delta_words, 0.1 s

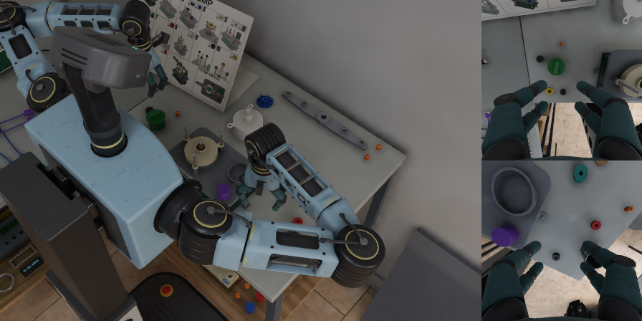R 49 1094 689, 0 100 1, 98 0 -22, 59, tips 19 -38 131, 19 38 131, -19 38 131, -19 -38 131. L -255 1028 1013, 0 100 0, 73 0 -69, 42, tips 18 29 131, 19 -29 131, -19 -29 131, -19 29 131. Base. Camera 1230, 0 81 59, 100 0 0

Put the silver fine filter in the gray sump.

R right 49 down 28 near 42 tipaway 0 open 1t500500500i500500500m500500500r500500500 L right 0 tipaway 0 close 1i500500500m500500500r500500501 B500500500
